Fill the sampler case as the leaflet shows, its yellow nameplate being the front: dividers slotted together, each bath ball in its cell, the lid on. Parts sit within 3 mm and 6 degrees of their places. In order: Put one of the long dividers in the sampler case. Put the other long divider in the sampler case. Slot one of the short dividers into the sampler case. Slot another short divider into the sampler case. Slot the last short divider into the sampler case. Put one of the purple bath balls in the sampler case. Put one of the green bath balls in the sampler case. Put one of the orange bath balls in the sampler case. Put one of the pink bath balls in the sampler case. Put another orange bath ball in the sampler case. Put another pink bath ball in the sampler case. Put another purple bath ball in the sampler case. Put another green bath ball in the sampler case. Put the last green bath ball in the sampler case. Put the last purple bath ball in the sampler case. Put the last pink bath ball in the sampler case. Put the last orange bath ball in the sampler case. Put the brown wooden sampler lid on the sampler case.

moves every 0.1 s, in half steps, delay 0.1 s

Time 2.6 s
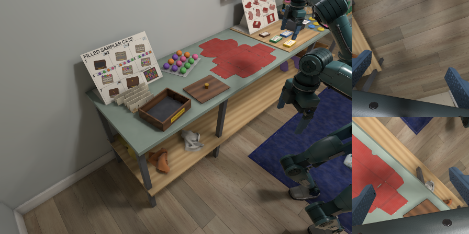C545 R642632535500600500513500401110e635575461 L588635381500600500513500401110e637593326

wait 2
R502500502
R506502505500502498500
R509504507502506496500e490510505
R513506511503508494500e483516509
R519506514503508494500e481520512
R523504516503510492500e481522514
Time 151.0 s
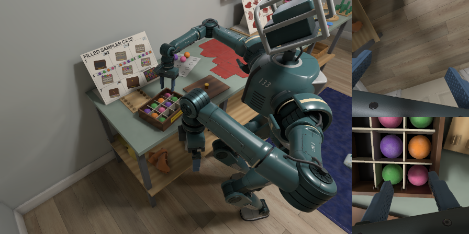C545 R483689499495599487411502546053e547629555 L507646357500600500508500400110e563608309

R515504604493536505500
R515504604493534505500
R513506604493534505500
R513506606495534506500
R513504606495536508500
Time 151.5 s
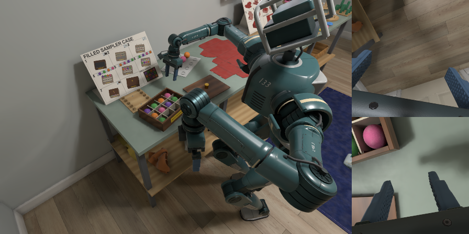C545 R486690527485598484431502573053e567632564 L507646357500600500508500400110e563608309

R515504606495536508500
R515506606497534508500
R513506606497534508500
R513504606497534510500
R515504606497536510500
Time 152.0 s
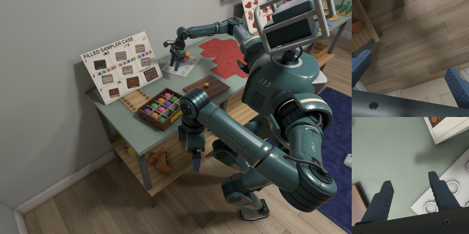C545 R490691558472595488462500592053e581633566 L507646357500600500508500400110e563608309

R515504606497536508500
R515506608499534508500
R515504608501534510500
R515504608501536510500e514508499 Le498500500
R515504608501536510500
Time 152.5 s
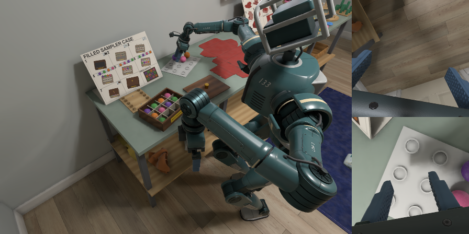C545 R494693587461592498494499600053e588634567 L507646357500600500508500400110e563608309

R513504604501532510500
R515506582501526506500
R509502555502518504500
R504500526502510502500
R499500508
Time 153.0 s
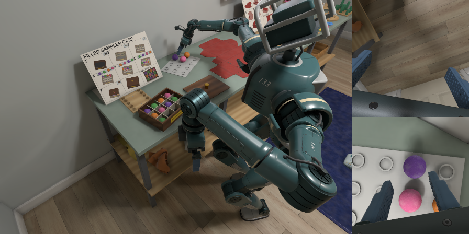C545 R497693606457590508515499599053e587634567 L507646357500600500508500400110e563608309

hold
R500500500
R500502500
R496510500
R490522501
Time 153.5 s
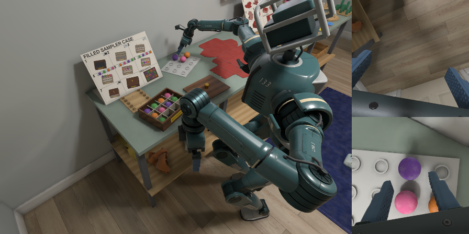C545 R496695606457590508515498599053e586634567 L507646357500600500508500400110e563608309

R480538502498500500500
R476546504
R478540504
R486526503
R494512501
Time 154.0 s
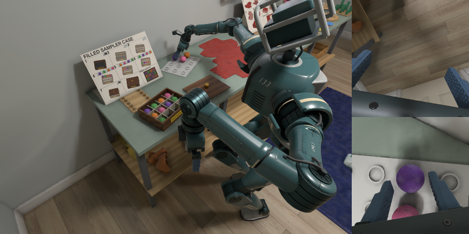C545 R491704607457590507515499599053e578634566 L507646357500600500508500400110e563608309

hold
R500500500
R500500500500500502486
hold
R500500500500500500500
R500500500500500500494
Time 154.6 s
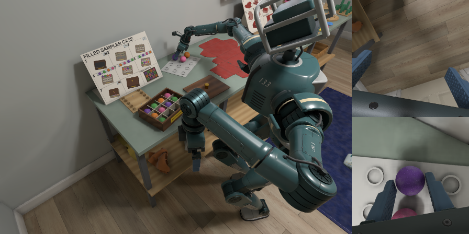C545 R491704607456589507515500599043e578634566 L507646357500600500508500400110e563608309

hold
hold
R500480498
R500458498
R501432492498502498500
R500420478498504496500
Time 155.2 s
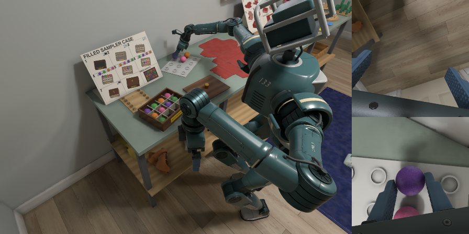C545 R491696606456590507516500599042e580634566 L507646357500600500508500400110e563608309

R498434452499506494500
R497458423499508492500
R494482405497510490500
R493496395497510490500
R492504389497510490500
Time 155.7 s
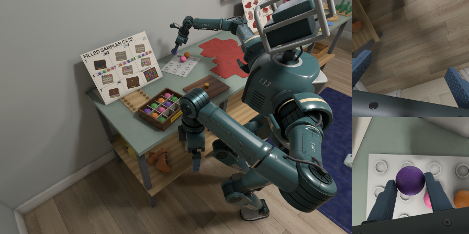C545 R490686586464593510524499597042e584633566 L507646357500600500508500400110e563608309

R494504389495510490500
R494502389495510490500
R494502389495512492500
R494502389495512492500
R493504391495510490500
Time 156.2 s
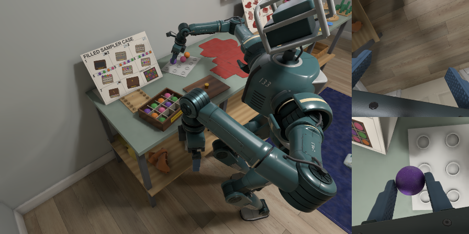C545 R489687559473596511533499594042e577632566 L507646357500600500508500400110e563608309

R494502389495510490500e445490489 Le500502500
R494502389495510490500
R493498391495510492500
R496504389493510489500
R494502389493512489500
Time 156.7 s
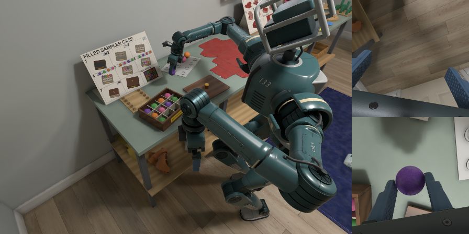C545 R487687529483598510542498591042e560630562 L507646357500600500508500400110e563608309

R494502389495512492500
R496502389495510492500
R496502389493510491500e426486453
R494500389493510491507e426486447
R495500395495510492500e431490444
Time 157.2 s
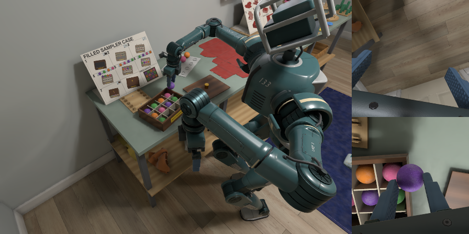C545 R486687499492599507551499586037e540627550 L507646357500600500508500400110e563608309

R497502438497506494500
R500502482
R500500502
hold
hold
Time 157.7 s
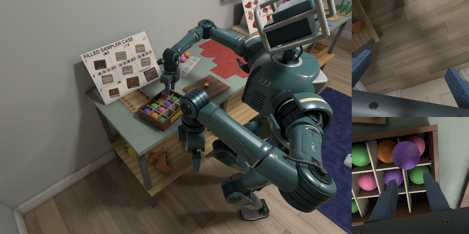C545 R486688488495600505554498584038e535626545 L507646357500600500508500400110e563608309

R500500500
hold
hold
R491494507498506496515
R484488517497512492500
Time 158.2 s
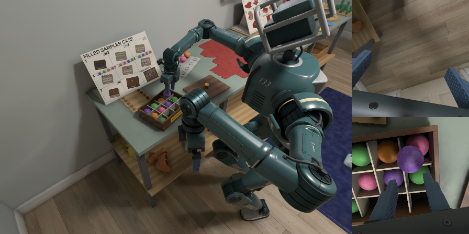C545 R485687488496600505555498584038e534626545 L507646357500600500508500400110e563608309

R480490522495514490500
R478494522495512492500
hold
R496498504500502498500
hold
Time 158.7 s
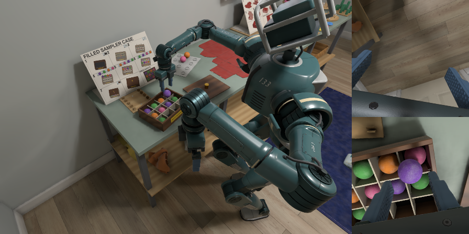C545 R481685493503600502562497578053e534626545 L507646357500600500508500400110e563608309

hold
R500518500
R498534500
R498540500
R498536500
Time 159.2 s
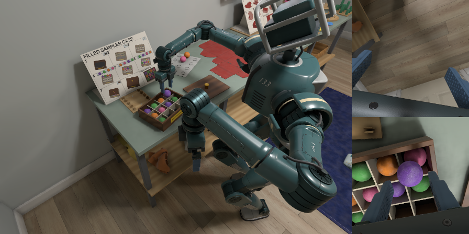C545 R481690493503600502562496578053e533628544 L507646357500600500508500400110e563608309

R500522500
R500508500
hold
R502500500500500500486
hold
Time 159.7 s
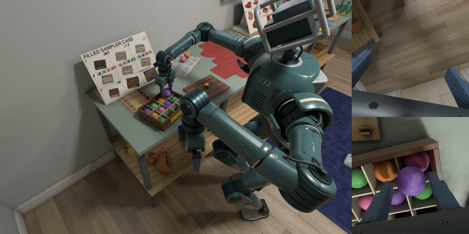C545 R481694493503600502562496578053e533630544 L507646357500600500508500400110e563608309

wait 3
R500500500500500500495
hold
hold
R500482498
R501466494
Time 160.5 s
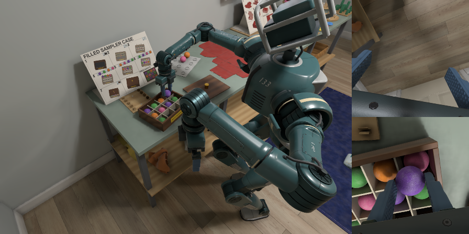C545 R481693493503600502562496578042e533629544 L507646357500600500508500400110e563608309

R502464472
R507472446
R509486420
R511498403e457488446
R513504395498500500500
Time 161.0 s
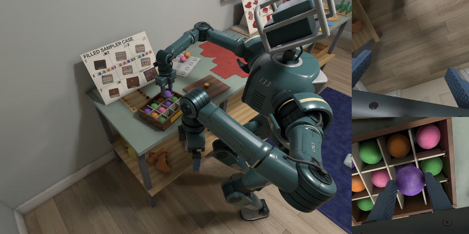C545 R483687477503600503562496578042e526626536 L507646357500600500508500400110e563608309

R513504399
R509504422
R505502448
R504500474
R503500492
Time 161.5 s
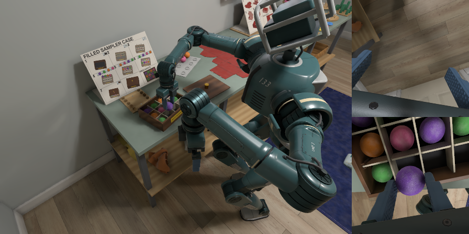C545 R485688458503600502562497578042e519626524 L507646357500600500508500400110e563608309

hold
hold
R498516502
R496532504
R496542504
R498542502
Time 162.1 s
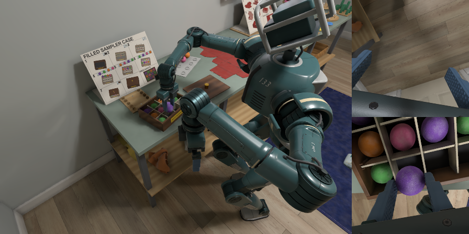C545 R484693459503600502562497578042e519629524 L507646357500600500508500400110e563608309

R500532500
R500520498500500500510
R500510500500500500503
hold
hold
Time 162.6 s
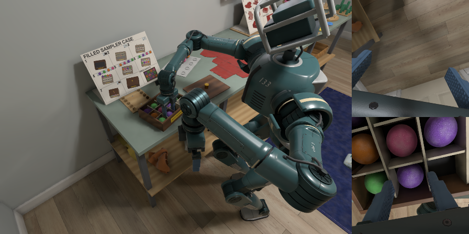C545 R484699459503600502562497578045e518631524 L507646357500600500508500400110e563608309

hold
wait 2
R500472500
R500448502
R503442514500498500500
R507452535500498500508
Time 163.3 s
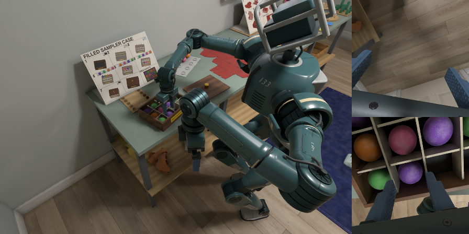C545 R485690460502600502562497578045e519628526 L507646357500600500508500400110e563608309

R510474565502498500500
R514494594502496500500
R515506608502496502500e559498577
R516508610502496502500
R516506610502496500500
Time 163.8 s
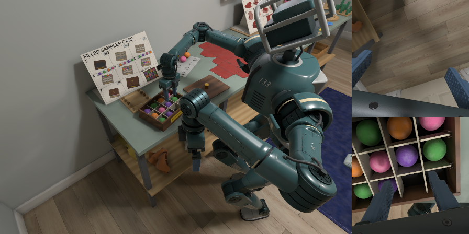C545 R488688481501600503560497580053e533626543 L507646357500600500508500400110e563609309

R516506612502496500500
R516508612502496502500
R516508612502496502500
R516508612
R516508610502496500500
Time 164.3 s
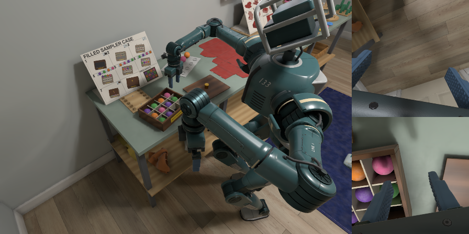C545 R492689511500600503557497582053e553630558 L507646357500600500508500400110e563609309

R516506610504496500500
R516506612504496502500
R516506612
R516508612502496500500
R516508612502496500500
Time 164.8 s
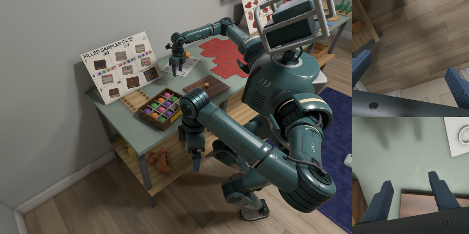C545 R497691544499600504553497584053e570632565 L507646357500600500508500400110e563609309

R516506612502496502500
R518506610504496502500
R518506610
R516506612502496500500
R516508612502496502500
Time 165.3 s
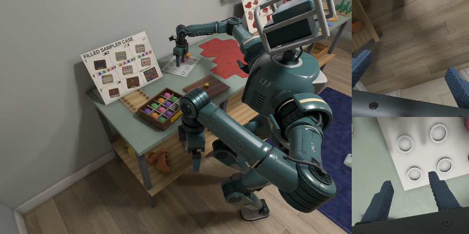C545 R501693571498600504551497586053e578633566 L507646357500600500508500400110e563609309

R518508610502496502500
R517506604502496502500
R511504581
R507504557502498500500
R502502528
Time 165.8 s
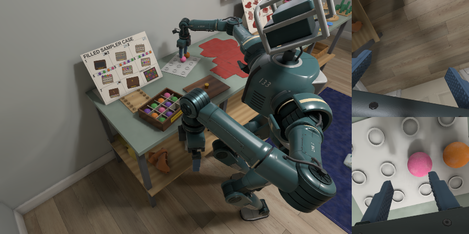C545 R505695599497600504548498588053e576633566 L507646357500600500508500400110e563609309

hold
R500500500502500500500
hold
R500504500
R500518500498500500500
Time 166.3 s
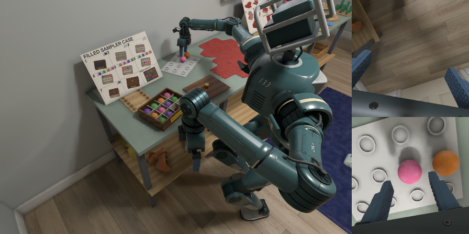C545 R505695600496600505547497588053e576633566 L507646357500600500508500400110e563609309

R498534498496500500500
R498542500
R496538500
R498524500
hold
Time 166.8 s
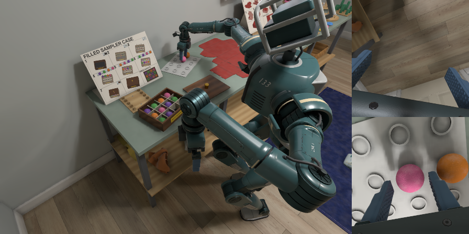C545 R505704599497600503548499588053e574634565 L507646357500600500508500400110e563609309

hold
R500498500500500500486
hold
hold
hold
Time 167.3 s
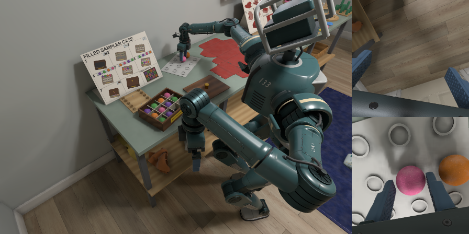C545 R505704600497600504548498588043e574634565 L507646357500600500508500400110e563609309

R500500500500500500495
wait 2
R500478500
R500456498
R499434486500502500500
R497424470
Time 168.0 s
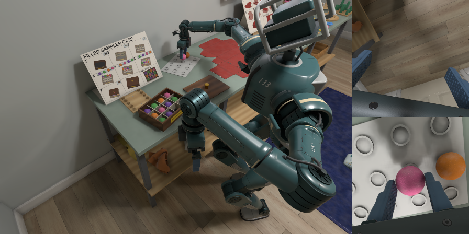C545 R504693597496600504548498588043e575633566 L507646357500600500508500400110e563609309

R495440441498504498500
R492468413498504498500
R489488395498504498500
R490498389498504498500
R490502385496504500500
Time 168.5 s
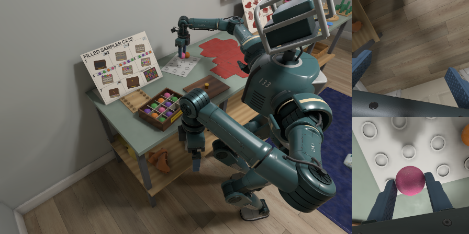C545 R502687573498600504551498586042e579633566 L507646357500600500508500400110e563609309

R488502383496504500500
R488502385496504498500
R488502385498504498500
R488502385498504498500
R490504385496504498500
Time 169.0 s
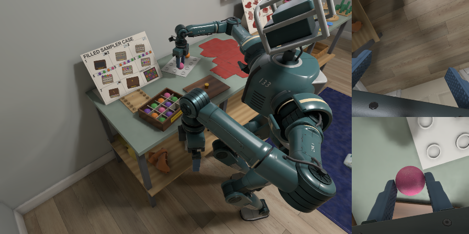C545 R500687545499600503554498584042e573633565 L507646357500600500508500400110e563609309

R490504385496504498500e447496487 Le500500500
R488502385496504498500e441492483
R488498387498504498500
R490502387498504498500
R490502387498504500500
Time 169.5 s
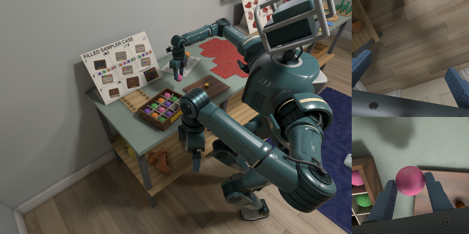C545 R497688511501600502558498581042e556632560 L507646357500600500508500400110e563609309

R490500385496504500500
R490500385496504498500e422496451 Le500502500
R490502387498504498500e421494443
R488500387498504498500e423496437
R489500393498504498500e430498434
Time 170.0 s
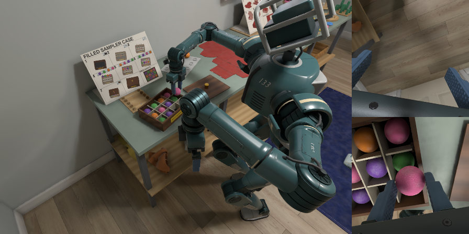C545 R494688483503600501561497579042e535632546 L507646357500600500508500400110e563609309

R491500415498504500500
R495500441498502500500
R499500470
hold
hold
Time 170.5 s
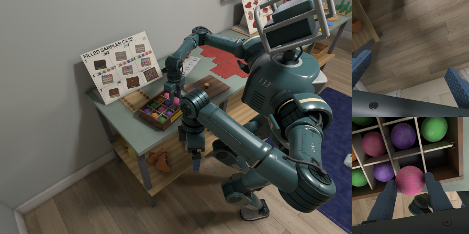C545 R493688469503600501562498578042e526632536 L507646357500600500508500400110e563609309

hold
R500516502
R500532502502500500500
R498540500
R498540498
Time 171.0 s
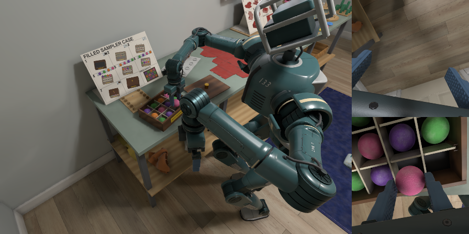C545 R493694469503600501562497578042e526634536 L507646357500600500508500400110e563609309

R500532500
R500520500500500500510
R500508500500500500503
hold
hold
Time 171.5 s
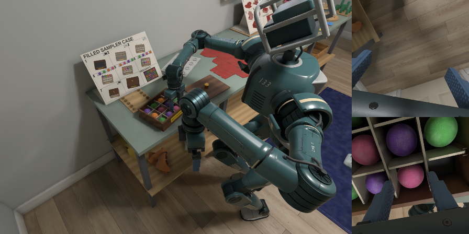C545 R493699469503600501562497578045e526636536 L507646357500600500508500400110e563609309

hold
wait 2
R500474500
R500452504500500500460
R498458518500500500460
R495480536500500500460
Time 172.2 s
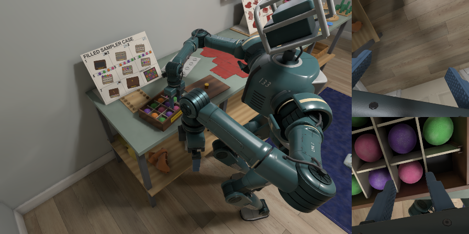C545 R493692471503600501562497578034e527633537 L507646357500600500508500400110e563609309

R490496563502500500466
R487504585
R487506577
R491506553
R496504526
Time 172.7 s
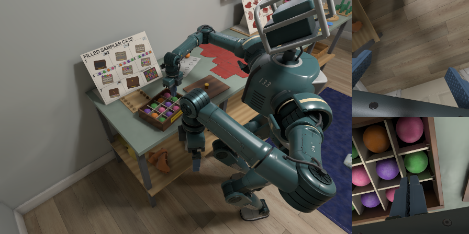C545 R490692487503600501562497578000e536634547 L507646357500600500508500400110e563609309

hold
R500500500
hold
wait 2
R502512498
R504526498
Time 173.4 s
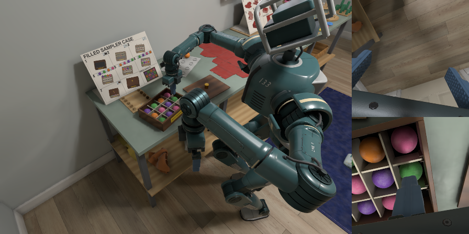C545 R490693489503600502562497578000e536634547 L507646357500600500508500400110e563609309

R502532498e500506500
R500526500e500504500
R500518500500500502500e500502500
R500512500
R500504498
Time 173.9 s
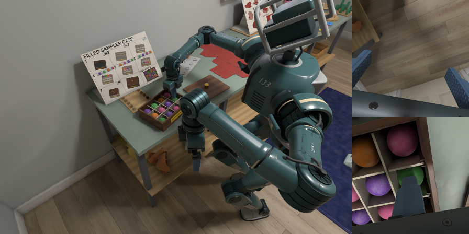C545 R490699489502600502562497578000e536635547 L507646357500600500508500400110e563609309

R504504498
R506504497
R506504499
R504500498
R502498500
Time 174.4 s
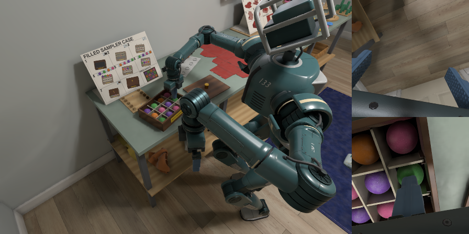C545 R492699488502600502562497578000e536635547 L507646357500600500508500400110e563609309

hold
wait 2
R500482500
R496468504
R480472518
R461488533
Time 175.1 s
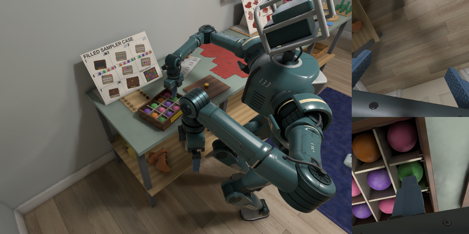C545 R491694489502600502562497578000e537634547 L507646357500600500508500400110e563609309

R448498544
R448508546
R465520531
R487528511
R498524502
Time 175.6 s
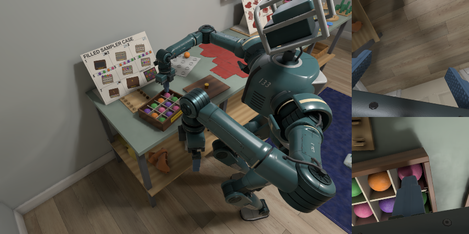C545 R480697498503600501562497578000e536635547 L507646357500600500508500400110e563609309

R500516500
R502508496
R505502492
R505502490
R505502492
